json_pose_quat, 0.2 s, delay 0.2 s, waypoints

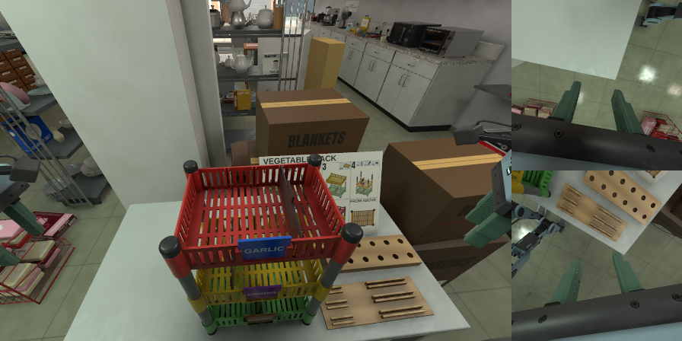R 303 -390 376, 0 0 -100, 68 -74 0, 45. L 384 347 353, -1 0 -100, -100 4 1, 45. Base. Head -7 40. Camera 156 -11 659, 76 -10 -64, -13 -99 0
{"right": {"position": [0.303, -0.390, 0.376], "rotation": [0.001, -0.932, -0.364, -0.001], "gripper": 0.045}, "left": {"position": [0.384, 0.347, 0.353], "rotation": [0.004, 0.694, -0.720, -0.005], "gripper": 0.045}, "base": [0.000, 0.000, 0.000], "head": [-0.127, 0.697]}

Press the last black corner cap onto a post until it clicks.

{"right": {"position": [0.301, -0.403, 0.358], "rotation": [0.000, -0.930, -0.369, 0.000]}, "left": {"position": [0.384, 0.346, 0.354], "rotation": [0.000, 0.693, -0.721, -0.006]}}
